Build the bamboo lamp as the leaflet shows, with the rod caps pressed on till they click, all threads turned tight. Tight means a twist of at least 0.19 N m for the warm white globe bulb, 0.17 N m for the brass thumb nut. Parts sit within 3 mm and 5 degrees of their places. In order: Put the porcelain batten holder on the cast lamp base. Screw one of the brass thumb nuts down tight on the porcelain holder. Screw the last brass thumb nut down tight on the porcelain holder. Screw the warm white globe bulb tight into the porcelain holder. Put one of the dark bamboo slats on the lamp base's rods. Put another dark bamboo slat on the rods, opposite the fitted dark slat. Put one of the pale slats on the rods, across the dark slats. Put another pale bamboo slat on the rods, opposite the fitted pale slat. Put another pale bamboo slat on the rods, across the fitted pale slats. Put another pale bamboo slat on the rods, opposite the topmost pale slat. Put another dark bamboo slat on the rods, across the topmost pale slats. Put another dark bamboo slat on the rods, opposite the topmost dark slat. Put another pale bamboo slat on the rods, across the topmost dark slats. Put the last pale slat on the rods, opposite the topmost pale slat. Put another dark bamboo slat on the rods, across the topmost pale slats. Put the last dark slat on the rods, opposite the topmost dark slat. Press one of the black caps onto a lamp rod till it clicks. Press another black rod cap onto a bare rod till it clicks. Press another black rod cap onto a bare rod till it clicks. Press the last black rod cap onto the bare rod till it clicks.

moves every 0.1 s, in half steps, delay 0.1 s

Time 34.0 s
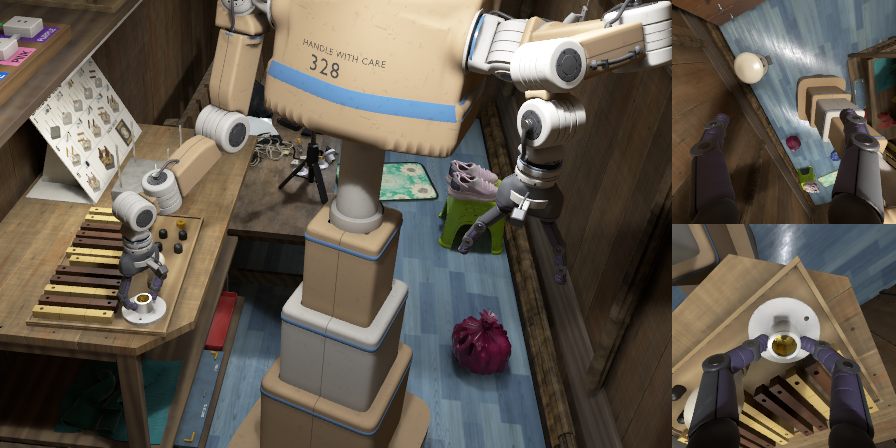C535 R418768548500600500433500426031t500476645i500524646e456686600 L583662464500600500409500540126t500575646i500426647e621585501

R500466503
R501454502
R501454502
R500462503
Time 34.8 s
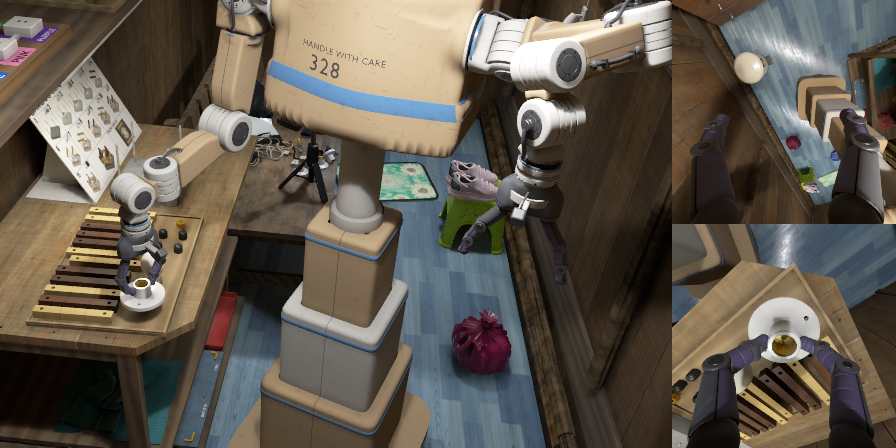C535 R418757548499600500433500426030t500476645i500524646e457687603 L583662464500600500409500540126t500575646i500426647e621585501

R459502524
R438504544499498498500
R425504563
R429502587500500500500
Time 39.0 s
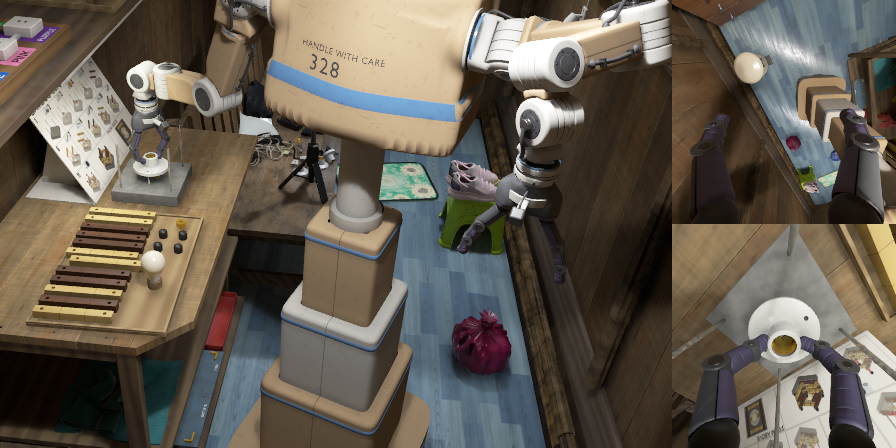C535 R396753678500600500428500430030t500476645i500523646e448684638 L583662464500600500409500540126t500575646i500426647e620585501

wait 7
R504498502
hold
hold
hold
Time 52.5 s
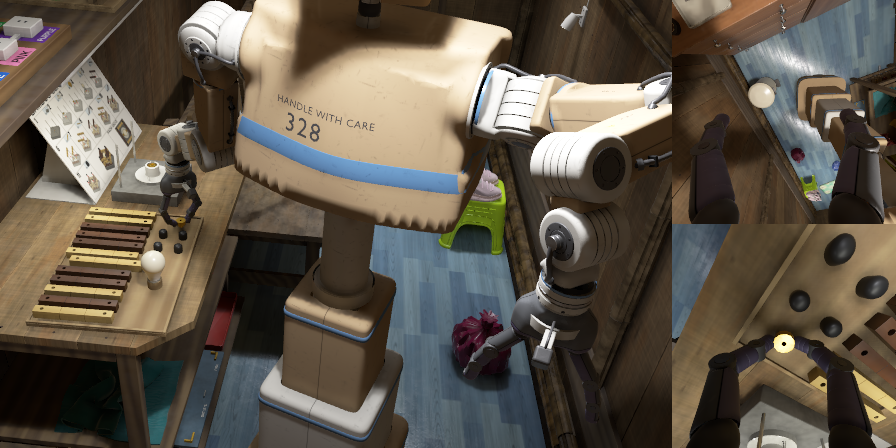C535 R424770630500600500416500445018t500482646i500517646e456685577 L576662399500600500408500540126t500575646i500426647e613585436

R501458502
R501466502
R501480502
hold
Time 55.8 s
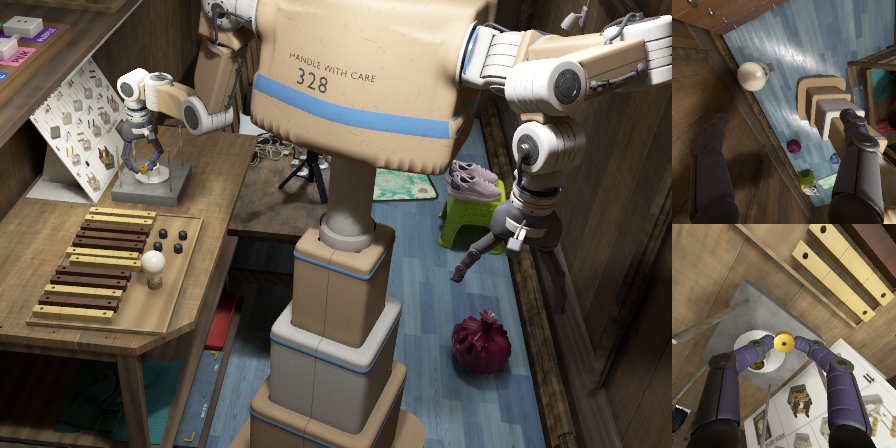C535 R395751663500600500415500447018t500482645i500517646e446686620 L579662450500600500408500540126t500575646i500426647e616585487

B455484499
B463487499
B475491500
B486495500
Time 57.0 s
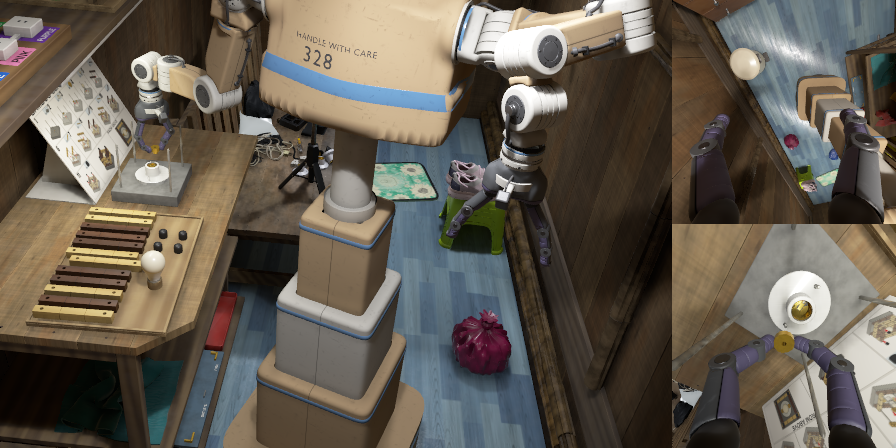C535 R397751688500600500415500447018t500482645i500517646e448686645 L580662474500600500408500540126t500575646i500426647e617585511

R500510497
R500524497
R502526499
R502518499
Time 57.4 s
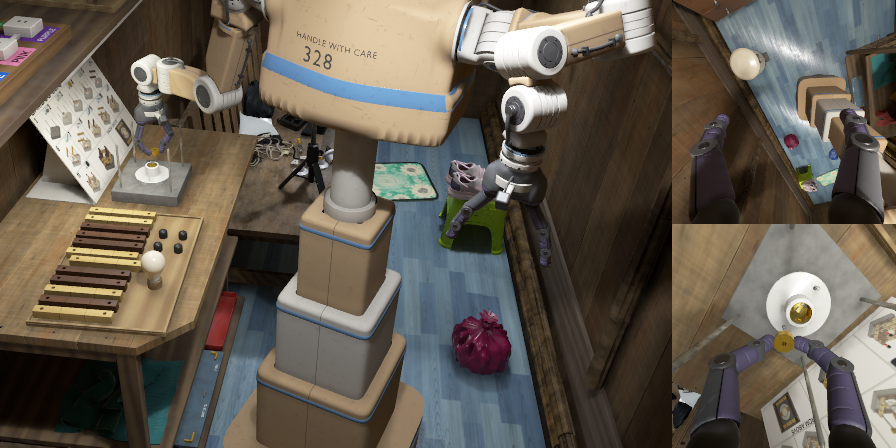C535 R397754687500600500415500447018t500482645i500517646e448686645 L580662474500600500408500540126t500575646i500426647e617585511

R500512497
R499508498
hold
hold
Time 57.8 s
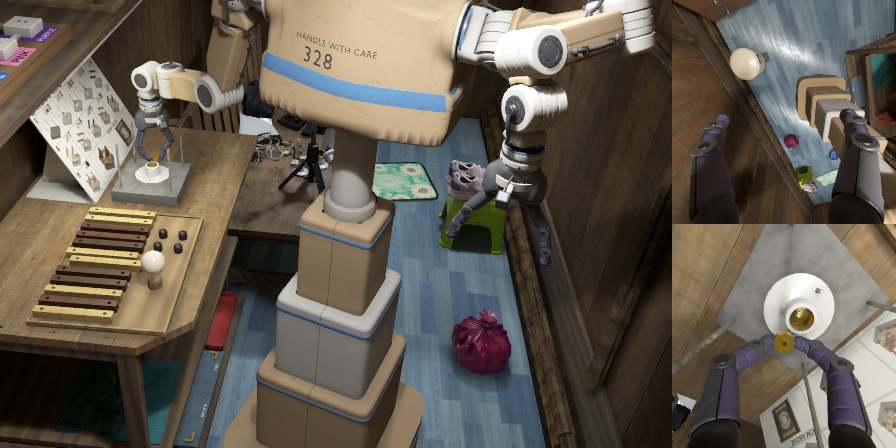C535 R397757686500600500415500447018t500482645i500517646e448685646 L580662474500600500408500540126t500575646i500426647e617585511

hold
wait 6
R502500503
R502506503
R501508504
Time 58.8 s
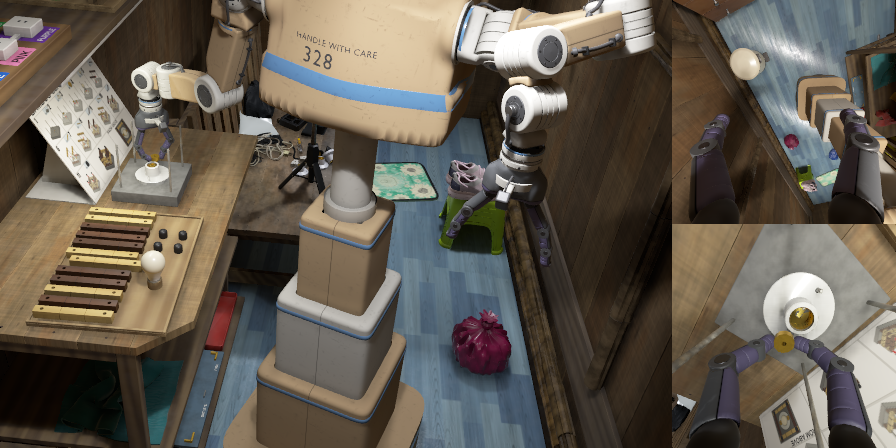C535 R397757686500600500415500447018t500482645i500517646e448685646 L580662474500600500408500540126t500575646i500426647e617585511

R501508504
R501508504
R501510502
R501508502
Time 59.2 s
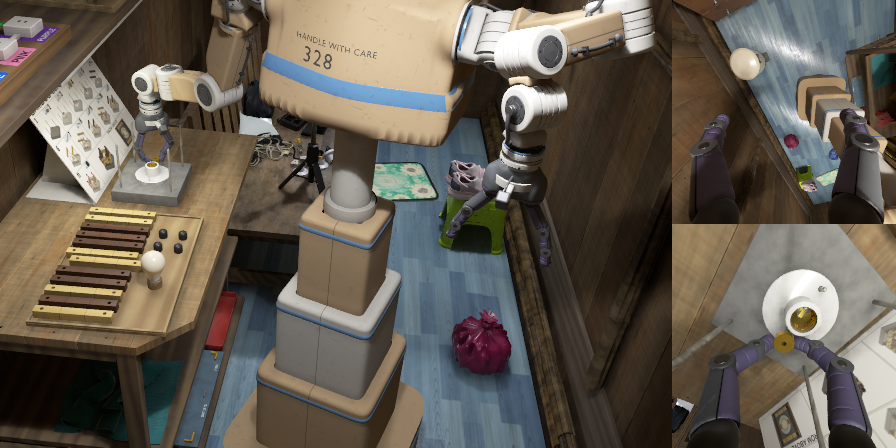C535 R396760687500600500415500447018t500482645i500517646e448685647 L580662474500600500408500540126t500575646i500426647e617585511

R501508502
R501508502
R503506500
R501498502
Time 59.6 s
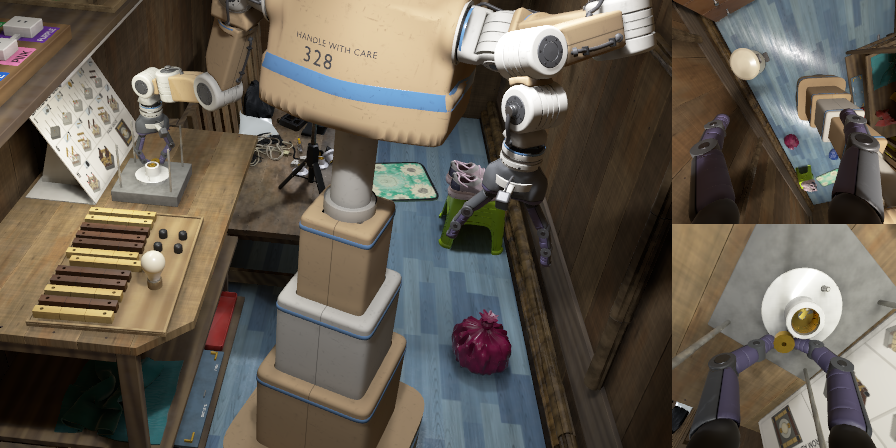C535 R396762687500600500415500447018t500482645i500517646e448685648 L580662474500600500408500540126t500575646i500426647e617585511

hold
hold
hold
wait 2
R502498499498514501500t500515494i500479491
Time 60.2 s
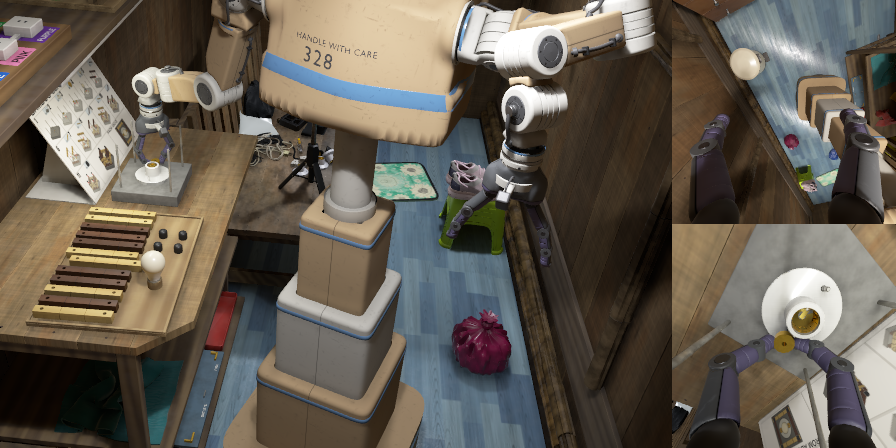C535 R396761687500600500415500447018t500482645i500517646e448685648 L580662474500600500408500540126t500575646i500426647e617585511

R503498500498530501500t500518492i500474488
R503498500500538500500
R502498499500538500500t500518492
R502498499500538500500
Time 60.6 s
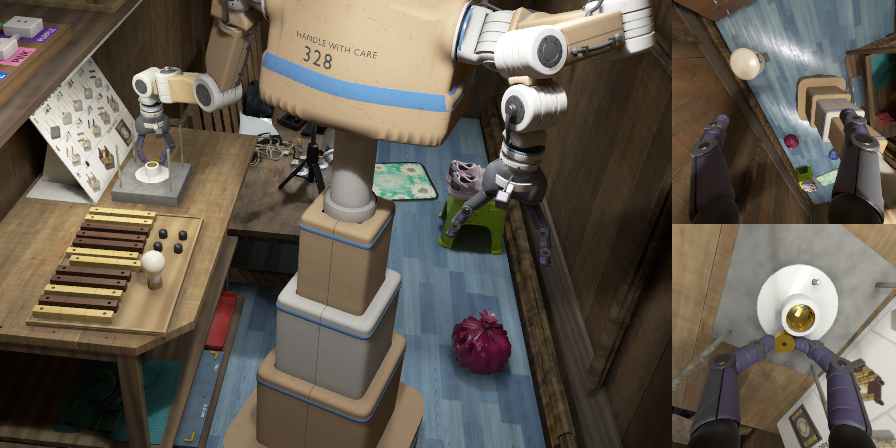C535 R397761687499600500406499465017t500483645i500517646e447685647 L580662474500600500408500540126t500575646i500426647e617585511

R501498502500540500500
R501498502500538500500
R500498500500536500500t500514495i500480492
R501498502500526500500t500505499i500493498
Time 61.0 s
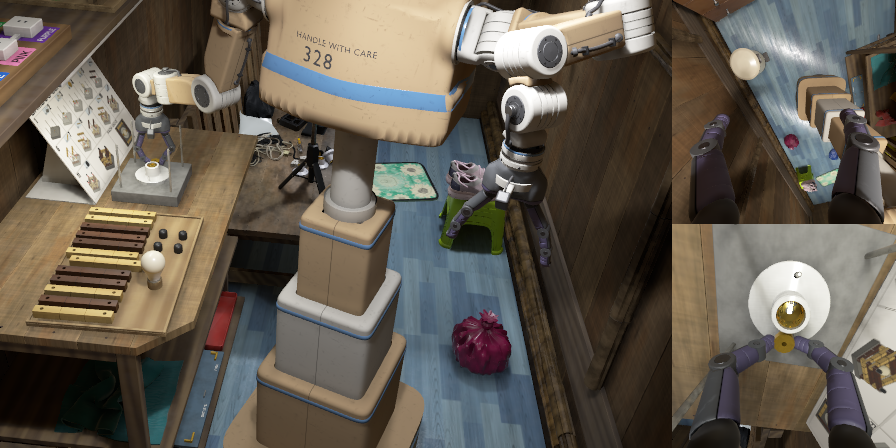C535 R397761687499600500400499496018t500483645i500517646e447685645 L580662474500600500408500540126t500575646i500426647e617585511

R501498502500510500500t500499500i500501500
R501498502500484500500t500497500i500503500
R501498502500460500500
R501498502500448500500
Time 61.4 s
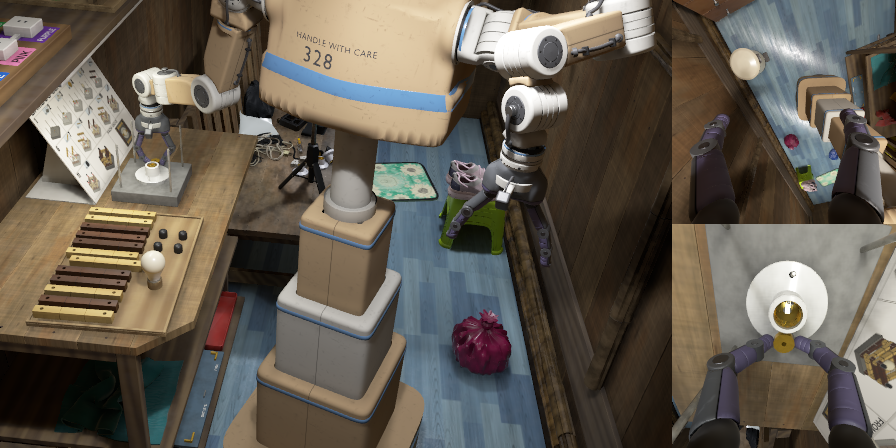C535 R396761687499600500400499492023t500480646i500520646e446685645 L580662474500600500408500540126t500575646i500426647e617585511

R501498502500446500500
R501498502500446500500
R501498502500450500500
R501498502500472500500t500507498i500490497
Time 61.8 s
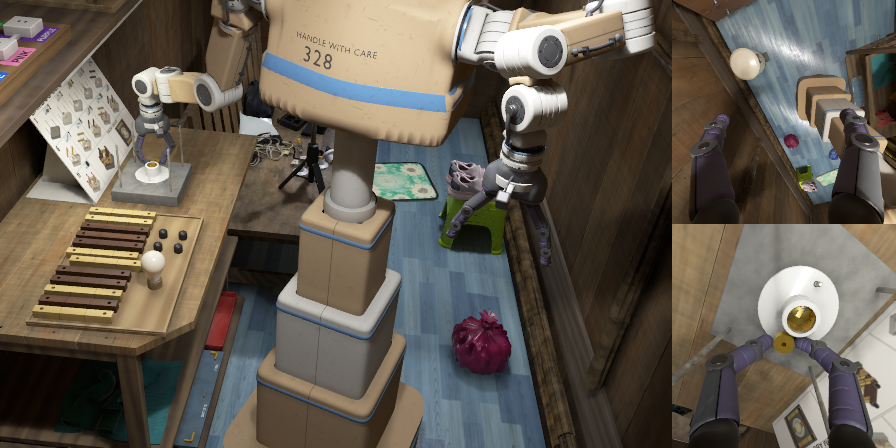C535 R397761687500600500411500455024t500479646i500520646e448685647 L580662474500600500408500540126t500575646i500426647e617585511

R501498502498500501500t500503500i500498500
R501498502498546501500t500505498i500491497
R501498502500584500500t500512496i500482493
R501498502500604500500t500516493i500476489
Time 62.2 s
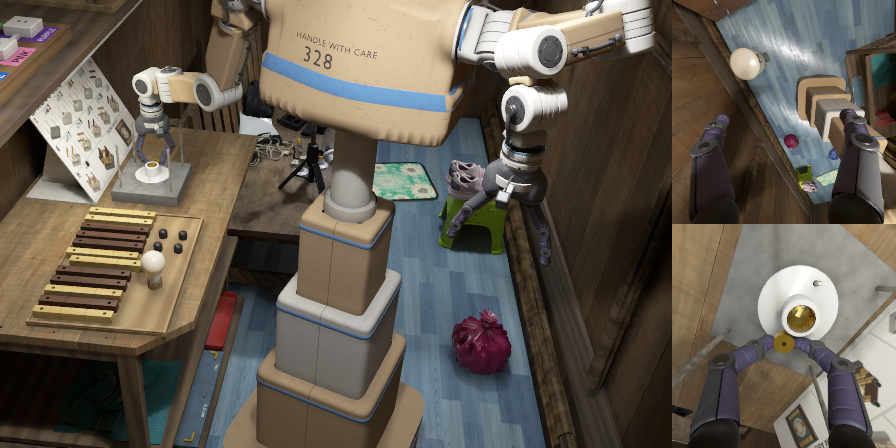C535 R397761687500600500403500477018t500482645i500517646e447685646 L580662474500600500408500540126t500575646i500426647e617585511

R501498502500606500500t500514494i500478490
R501498502500610500500t500514495i500479491
R501498502500600500500t500510496i500484494
R501498502500568500500t500503499i500495499
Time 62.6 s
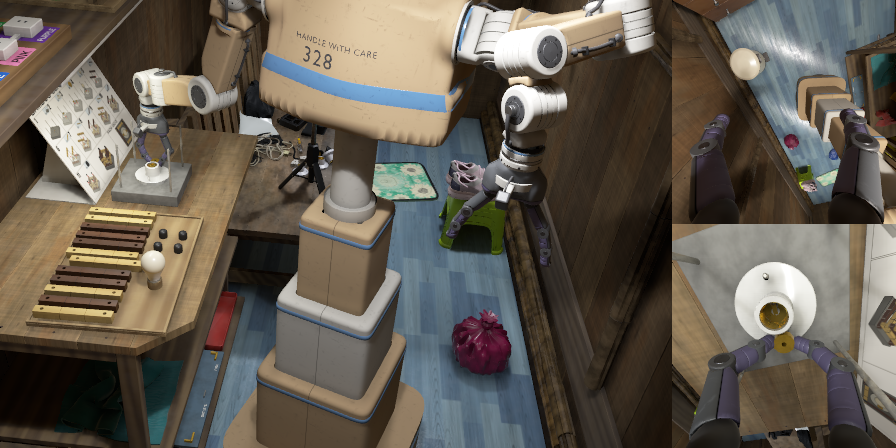C535 R397762687499600500410499543017t500483645i500517645e445685643 L580662474500600500408500540126t500575646i500426647e617585511

R501498502500520500500t500499500i500501500
R501498502502460499500t500498500i500502500
R501498502502414499500
R501498502500392500500
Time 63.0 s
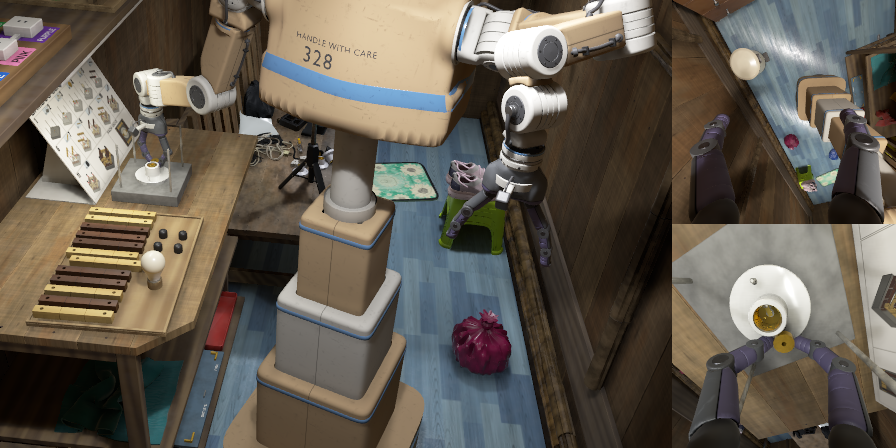C535 R397761687500600500410499543022t500480645i500519646e444685643 L580662474500600500408500540126t500575646i500426647e617585511

R501498502500390500500
R501498502500388500500
R501498502498398501500t500502501i500498501
R503498500498438501500t500505499i500491498
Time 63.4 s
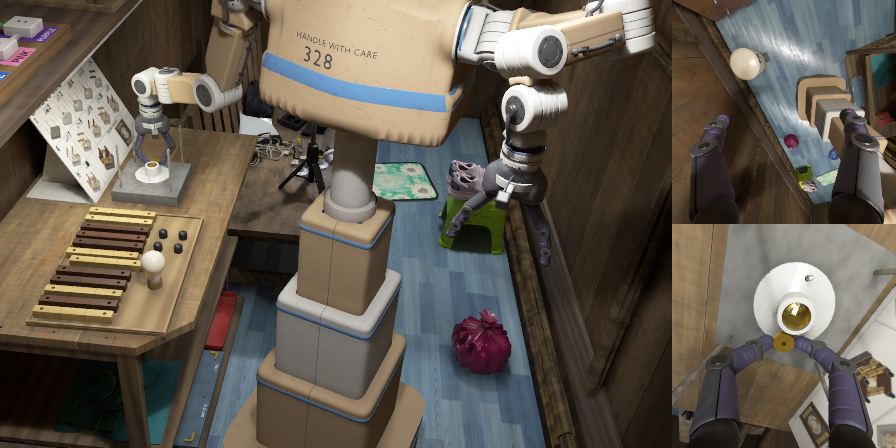C535 R396761687500600501407500464023t500480645i500519646e447685646 L580662474500600500408500540126t500575646i500426647e617585511

R501498502498486501500t500512496i500481493
R501498502498542501500t500516493i500475489
R501498502500584500500t500513495i500479491
R501498502499606498500i500481492
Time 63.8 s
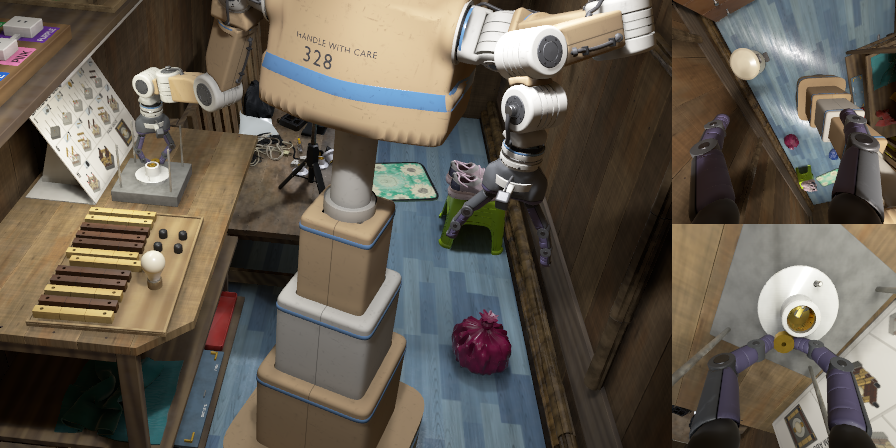C535 R396762687499600500403499476018t500482645i500517646e447685646 L580662474500600500408500540126t500575646i500426647e617585511

R501498502499608498500t500511496i500483493
R501498502500610500500i500484494
R501498502500602500500t500508498i500488496
R501498502500566500500t500503499i500496499
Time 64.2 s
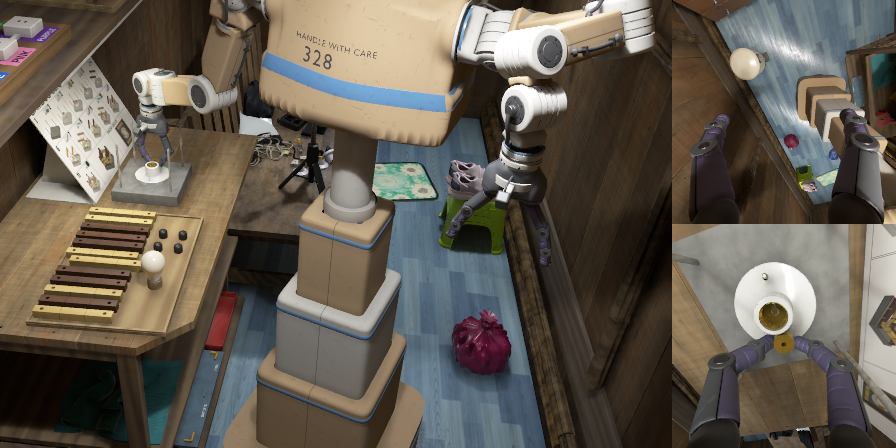C535 R396762687499600499414500550018t500482645i500517646e444685643 L580662474500600500408500540126t500575646i500426647e617585511

R503498500502522499500t500499500i500501500
R501498502502462499500t500498500i500502500
R501498502500414500500
R501498502500392500500
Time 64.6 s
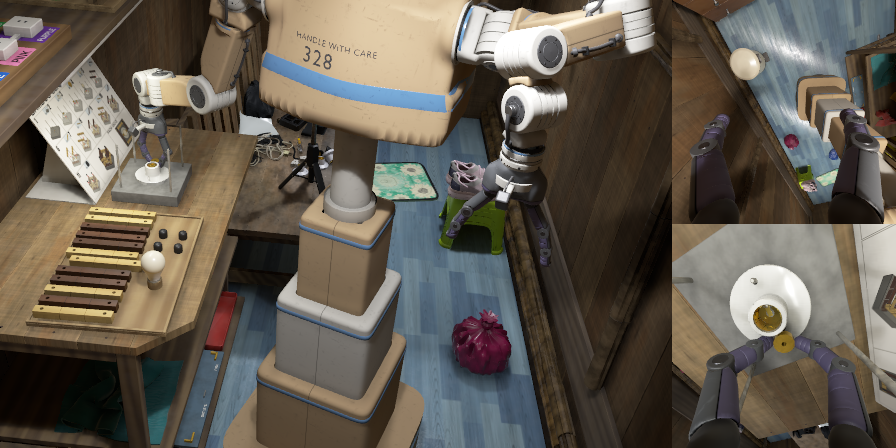C535 R396761687500600500410500543023t500480646i500520646e444685643 L580662474500600500408500540126t500575646i500426647e617585511

R501498502501388502500
R501498502498388501500i500501500
R503498500498396501500
R501498502498436501500t500505499i500492498
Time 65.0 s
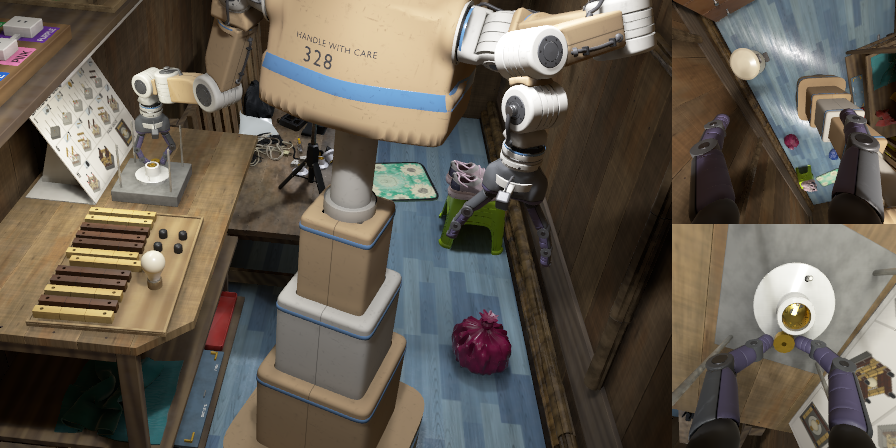C535 R396761687500600500407500464024t500479646i500520646e447685647 L580662474500600500408500540126t500575646i500426647e617585511

R501498502500488500500t500513496i500481493
R501498502500544500500t500518492i500472487
R501498502498586501500t500516493i500476489
R501498502498604501500t500514494i500478491
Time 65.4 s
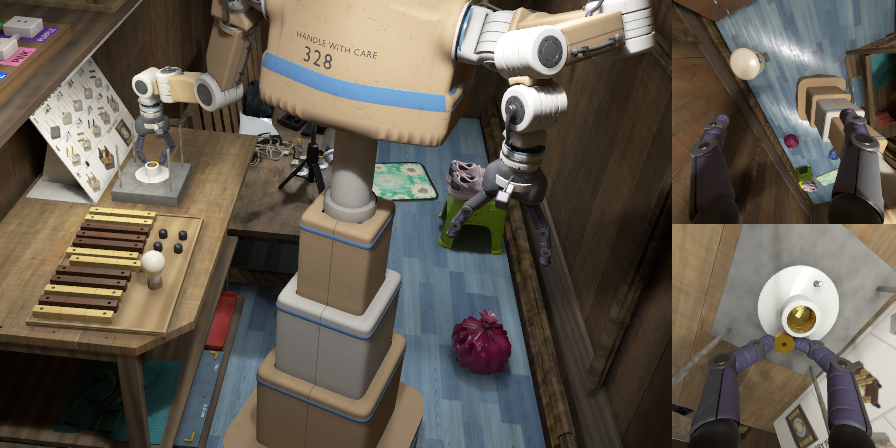C535 R397762687499600500403499477018t500483645i500517646e447685646 L580662474500600500408500540126t500575646i500426647e617585511

R501498502500606500500t500513495i500480492
R501496502500606500500t500512496i500481493
R501498502500602500500t500509497i500486495
R501498502499568498500t500503499i500495499
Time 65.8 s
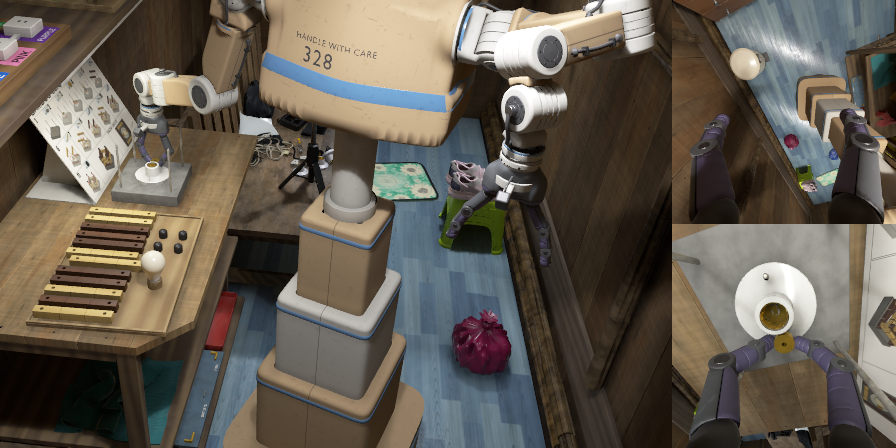C535 R397762687499600500410499544018t500483645i500517646e445685643 L580662474500600500408500540126t500575646i500426647e617585511

R501498502500518497500t500499500i500501500
R501498502502462499500t500498500i500502500
R501498502501414502500
R501498502500392500500
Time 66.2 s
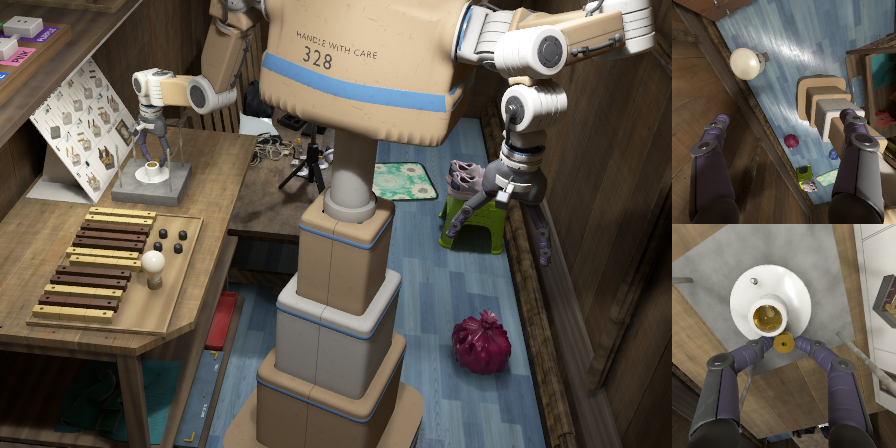C535 R397762687500600500410500543022t500480646i500519646e445685643 L580662474500600500408500540126t500575646i500426647e617585511

R501498502500390500500
R501498502498390501500t500500499
R501498502498396501500t500499500
R501498502498436501500t500506499i500490497
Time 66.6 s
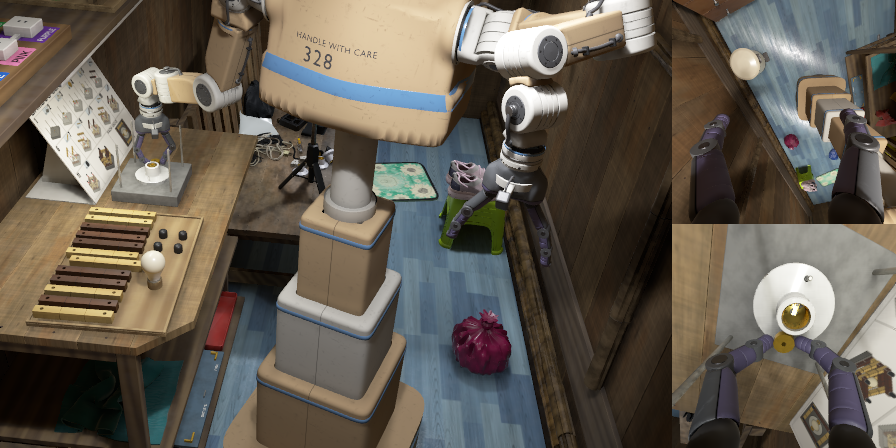C535 R396761687500600500407500464023t500480645i500520646e447685647 L580662474500600500408500540126t500575646i500426647e617585511

R501498502498486501500t500514496i500480492
R501498502500544500500t500501500i500498499
R501498502500586500500t500506498i500488496
R501498502500604500500t500513495i500479491
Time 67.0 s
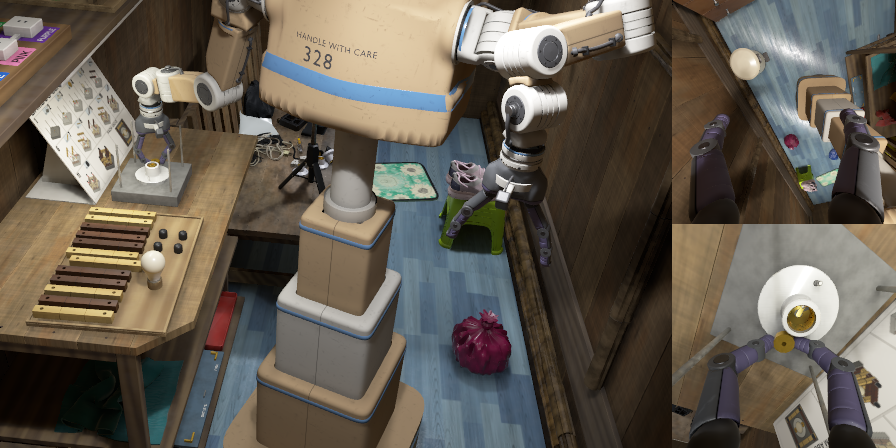C535 R396761687500600500406500467020t500481645i500518646e448685648 L580662474500600500408500540126t500575646i500426647e617585511

R501498502500608500500t500514494i500478490
R503498500500608500500t500514494i500478491
R503498500500600500500t500510496i500484494
R501498502500566500500t500503499i500494498
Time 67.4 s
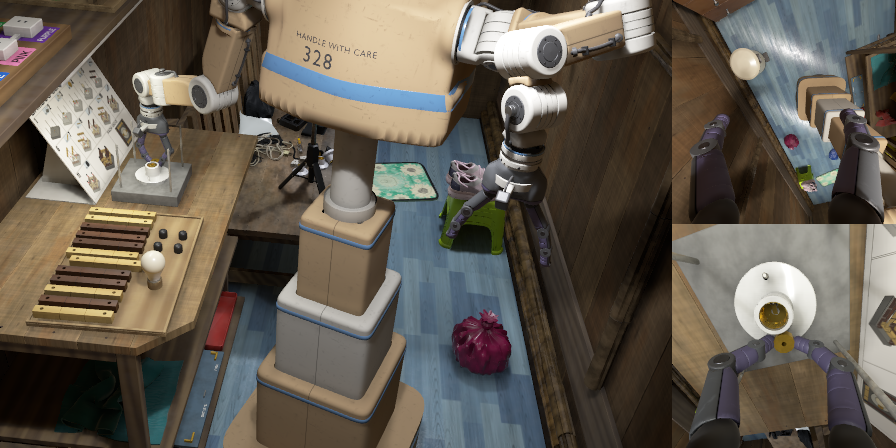C535 R397762687499600500410500543018t500483645i500517645e445685644 L580662474500600500408500540126t500575646i500426647e617585511

R501498502500520500500t500498500i500501500
R501498502500462500500t500498500i500502500
R501498502500414500500
R501498502500392500500
